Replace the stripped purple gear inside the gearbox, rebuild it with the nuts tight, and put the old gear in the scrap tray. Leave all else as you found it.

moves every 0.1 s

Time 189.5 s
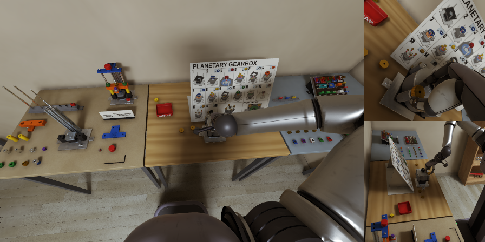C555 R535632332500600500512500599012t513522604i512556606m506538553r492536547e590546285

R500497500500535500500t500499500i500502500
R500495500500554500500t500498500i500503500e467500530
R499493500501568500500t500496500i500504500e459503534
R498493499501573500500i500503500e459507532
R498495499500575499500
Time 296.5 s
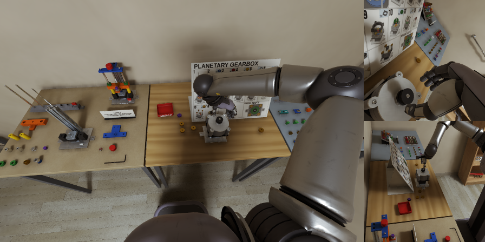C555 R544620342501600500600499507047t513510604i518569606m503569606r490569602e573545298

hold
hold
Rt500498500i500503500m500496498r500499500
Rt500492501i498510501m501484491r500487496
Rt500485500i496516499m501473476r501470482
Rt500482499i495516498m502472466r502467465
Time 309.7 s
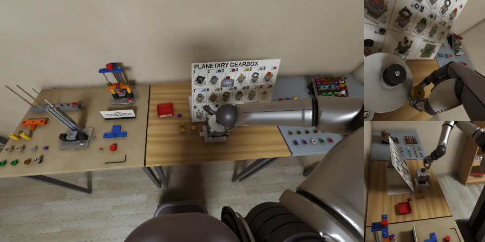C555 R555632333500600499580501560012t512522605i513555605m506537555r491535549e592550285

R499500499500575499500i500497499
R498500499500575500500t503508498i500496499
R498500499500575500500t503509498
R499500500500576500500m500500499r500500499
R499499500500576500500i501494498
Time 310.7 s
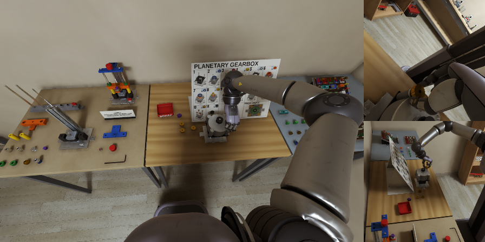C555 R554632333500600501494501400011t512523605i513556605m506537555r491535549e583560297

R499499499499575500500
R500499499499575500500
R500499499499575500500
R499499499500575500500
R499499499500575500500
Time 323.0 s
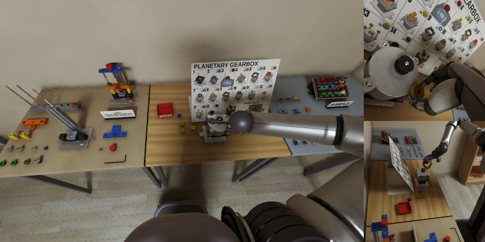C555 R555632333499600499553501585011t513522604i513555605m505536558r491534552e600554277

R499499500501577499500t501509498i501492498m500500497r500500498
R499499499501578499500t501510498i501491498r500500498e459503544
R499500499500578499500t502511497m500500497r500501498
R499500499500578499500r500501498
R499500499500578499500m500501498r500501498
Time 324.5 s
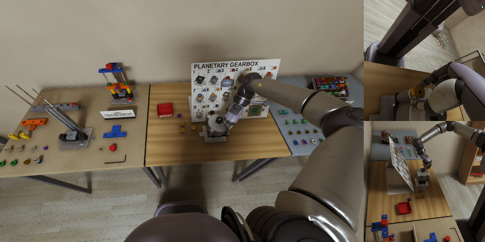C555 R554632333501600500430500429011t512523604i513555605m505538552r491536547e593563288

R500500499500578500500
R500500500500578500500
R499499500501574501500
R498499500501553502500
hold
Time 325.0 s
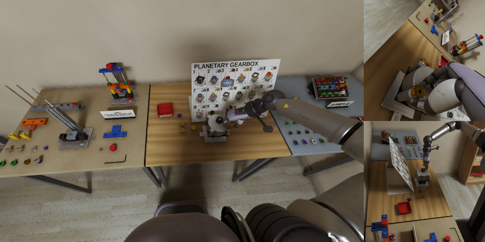C555 R555632333501600499403501526011t512524604i513556606m505538552r491536547e607565267

R498499500
R498499500501503500500t503509498i501488497
hold
hold
hold
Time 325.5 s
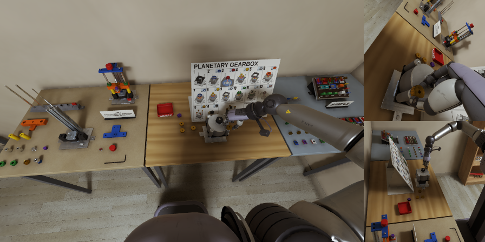C555 R554632333500600500406500535011t513523604i512555605m505538552r491536547e607565264

R499500499500494499500t501505499i501495499
R499499499500485499500t499500500i500501500
R500497499499465499500t500498500i500502500
R500495500499446499500t500497500i500502500e481495540
R499493500500432500500t500496500i500502500
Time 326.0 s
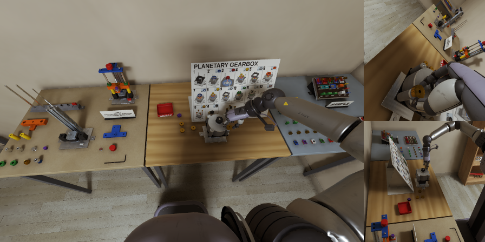C555 R554632333501600500401501511014t513522604i512558606m505538552r491536547e604564271

R498493500500426501500t500498500
R497495499499424502500t500499500
R498497499499424501500
R498498499499424500500i500501500m500499503r500499503
R499498500499424500500m500499505r500498505
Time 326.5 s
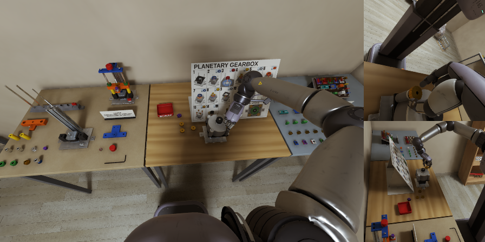C555 R554630332500600500451501413017t513519604i512560606m505538553r491536547e590562291

R499499499499424500500r500498506
R499499499499424500500m500500505r500499505
R499499499500424500500m500500505r500500504
R499498500500424500500e488479504
R500498500500424499500m500499503
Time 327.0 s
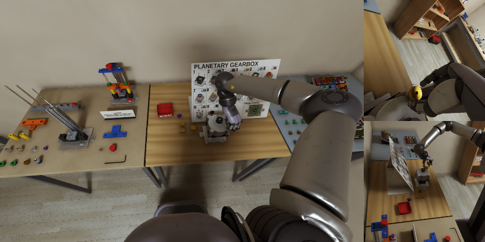C555 R554631332500600500545500411017t513519604i512561606m505537560r491534555e580558298

R500498499500424499500m500500502
R499499499499424499500i500499499
R499499499499424500500
R498499499499424500500
R498499499500424500500e534495467
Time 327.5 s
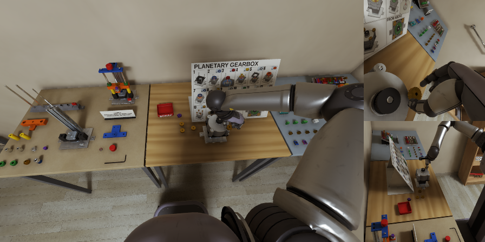C555 R555630333500600499599500511017t513519604i512560605m505537562r491534555e585550292

R498500499500424500500
R498502499500424500500
R498504499500424500500
R497505499501428500500e542527440
R497504499502448499500
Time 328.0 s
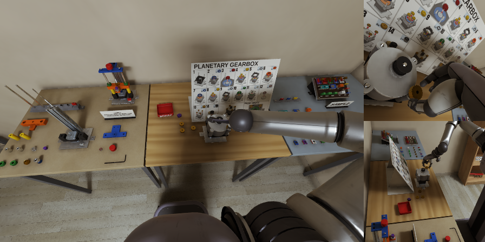C555 R555631333500600498546502589017t513519604i512560605m505537562r491534555e602554272

R497502500502471499500
hold
R498500501500497500500
hold
hold
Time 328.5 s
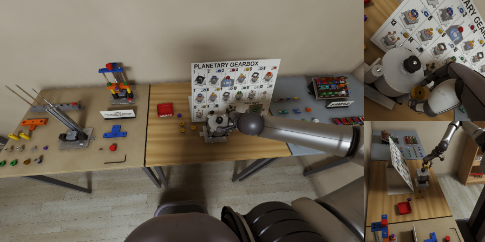C555 R554632333500600500512500599017t513519604i512560605m505537562r491534555e606557266

R500499499
hold
hold
Rt499505500i500496500
hold
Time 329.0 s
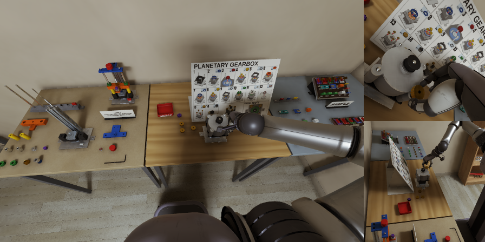C555 R554632333500600500512500599014t513521604i512559605m505537562r491534555e606557266

hold
Rt500499500i500496500
Rt500502500i500498500
Rt501507499i501494499m500500498r500500499
Rt501511497i502492498m500500497r500500497
hold
R499500500500513500500t500511497i501490497m500500497
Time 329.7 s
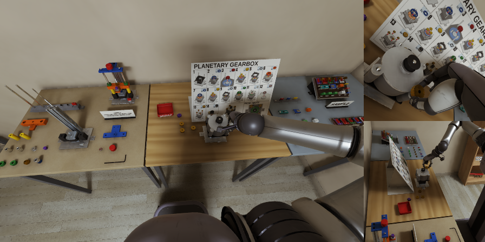C555 R554632333500600500513500599011t513523604i513556605m506537560r491534553e606557266

R500500500500537500500m500500497r500500498
R499500500500559500500t501510498r500500498
R499500500500572499500i501491498m500500497r500500498e457483560
R499500500501576499500
R499500499501577499500m500500497r500500498
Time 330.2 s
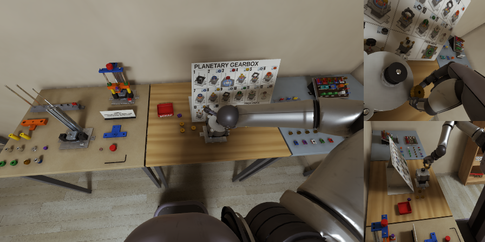C555 R555632333500600499584501554011t512522605i513555605m506537556r491534550e593551285

R499500499501578499500
R499500499500578499500
R499500499500578499500t502512497i501493498m500501498r500501498
R499500499500578500500
R499500499500578500500
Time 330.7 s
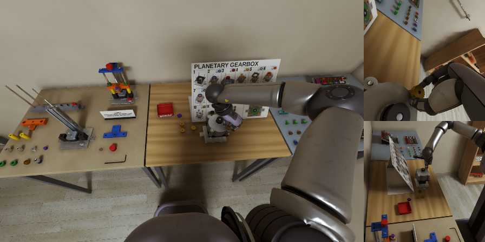C555 R555632333500600500590500457011t512522605i513555605m506538553r491535548e580554297

R499500499500578500500
R499500499500578500500i501492498r500501499e507516498
R500500499500578500500
R500500499500578500500
R500500500500578500500
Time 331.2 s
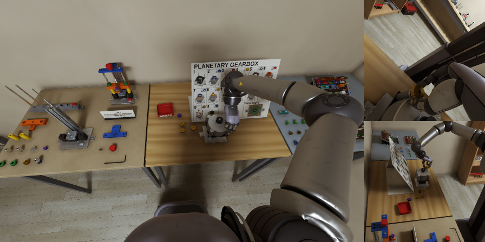C555 R554632332500600500490500400011t512523604i513555605m506538552r491536547e583560296

R500500500500578500500
R500500499500579500500
R500500499501579500500
R500500499501579500500
R500500500501579500500
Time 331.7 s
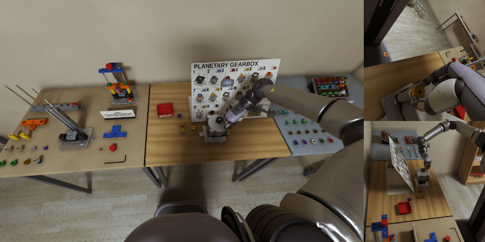C555 R554633333502600500406501466011t512523604i513556605m506538552r491536547e598562282

R500500500501578500500
R499499500501565502500
R498499500501541503500t504509498i501490498
hold
hold
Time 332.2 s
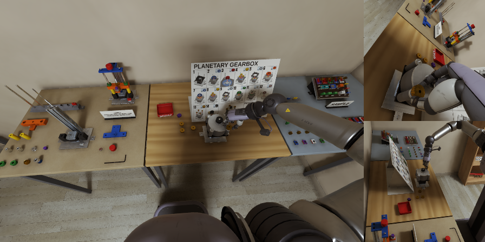C555 R554632333500600499406500533011t513524604i513556605m506538552r491536547e607564265

hold
hold
R499500499501494499500t501508498i501493498
R499500499500485499500t500503499i500498499
R499498499500465499500t500499500i500501500e490496523
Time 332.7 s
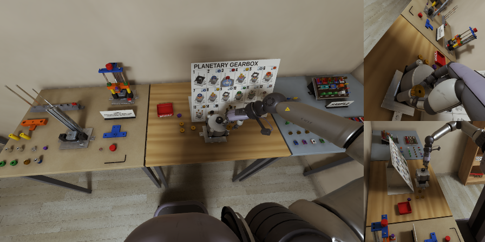C555 R554632333500600500403500525012t513523604i512557605m506538552r491536547e607564266

R499495499500446499500t500497500i500502500
R499494500500432500500t500496500i500502500
R498493500499426501500i501502500
R498494500499424501500
R498496500499424501500
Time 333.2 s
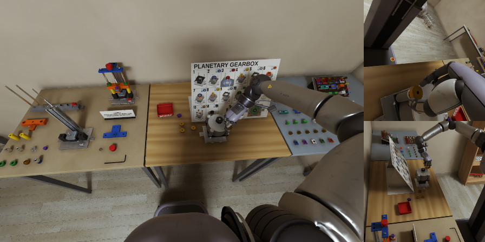C555 R554631332501600500418501442017t513519604i513560605m506538552r491536547e595561284

R498498499499424501500m500499504r500499504
R499499499499424500500m500499505r500499505
R499499499499424500500t499499500r500500506e471496523
R500499499500424500500m500500505r500499505
R499498499500424500500m500500505r500499504
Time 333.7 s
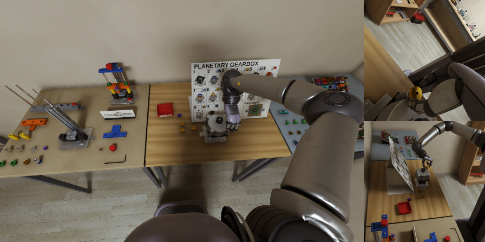C555 R555631332500600500525500403017t513518604i513560605m506537559r491535553e582559297

R499498500500424500500
R499498500500424499500
R499499500500424499500m500500501
R499499499500424499500
R499499499499425500500e521489481
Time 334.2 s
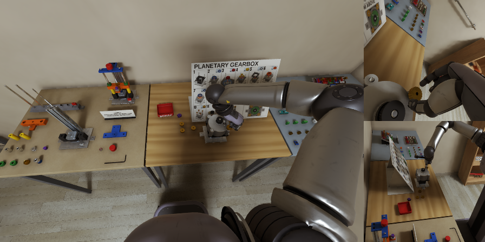C555 R555631333500600500598500478018t512518604i513561605m506537562r491534555e581553296

R499499499499425500500
R498499499500424500500
R498500499500424499500
R497502499501424499500
R498504499500424500500e546520441
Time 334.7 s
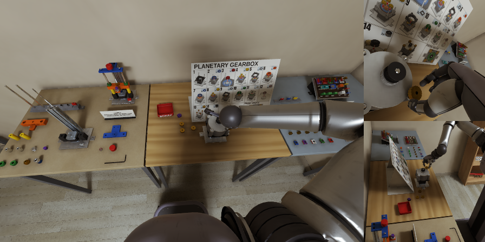C555 R555631333500600499564501577018t512518604i513561605m506537562r491534555e595551282

R498505499501428500500e541529439
R498504499501448499500e529526454
R498502500502471499500e514515475
hold
hold
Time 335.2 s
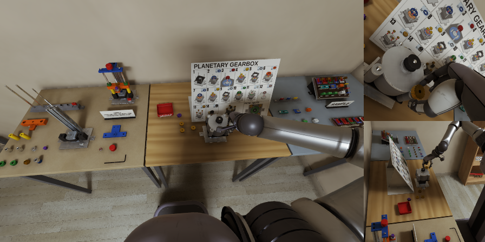C555 R554633333501600500513500599018t512518604i513561605m506537562r491534555e606559266

hold
hold
Rt500505500i499495500
R499499500
Ri500495500
